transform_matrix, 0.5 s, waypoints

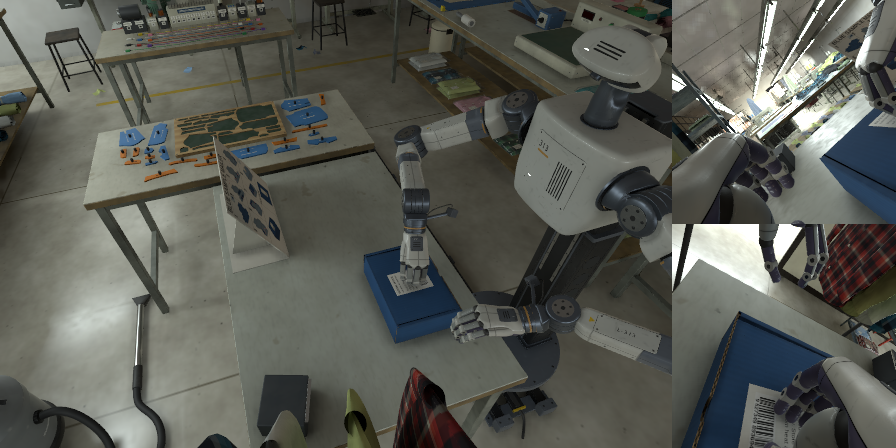R 469 -3 877, -1 -2 -100, 34 94 -2, 26, tips 15 26 124, 21 67 125, 4 67 125, -12 68 122, -27 70 109. L 454 214 912, 54 -19 -82, -77 28 -57, 31, tips 15 -24 124, 21 -70 126, 4 -70 126, -13 -70 121, -27 -72 109. Base. Camera 874 604 1799, -19 -68 -71, -95 30 -4
right matrix: -0.941 0.338 -0.005 0.469 0.338 0.941 -0.015 -0.003 0.000 -0.016 -1.000 0.877; gripper: 0.026; thumb: 0.015 0.026 0.124; index: 0.021 0.067 0.125; middle: 0.004 0.067 0.125; ring: -0.012 0.068 0.122; little: -0.027 0.070 0.109
left matrix: -0.340 -0.772 0.537 0.454 -0.940 0.280 -0.193 0.214 -0.001 -0.571 -0.821 0.912; gripper: 0.031; thumb: 0.015 -0.024 0.124; index: 0.021 -0.070 0.126; middle: 0.004 -0.070 0.126; ring: -0.013 -0.070 0.121; little: -0.027 -0.072 0.109
base: 0.000 0.000 0.000

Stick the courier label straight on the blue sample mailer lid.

right matrix: -0.941 0.339 -0.005 0.466 0.339 0.941 -0.017 -0.055 -0.001 -0.018 -1.000 0.908; index: 0.021 0.068 0.125; middle: 0.004 0.067 0.126
left middle: 0.004 -0.070 0.125; ring: -0.013 -0.069 0.121
